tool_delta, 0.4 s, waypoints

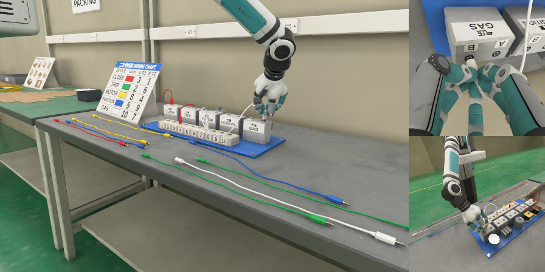R 213 176 903, 2 83 55, -4 -55 83, 2, tips 0 -13 139, 11 -1 146, 4 5 142, -6 5 144, -10 -5 147. Camera 302, 0 29 96, 100 -2 0

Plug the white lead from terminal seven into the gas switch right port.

R503488513496500500515t500508495i465508472m484479479r521475475l534513471
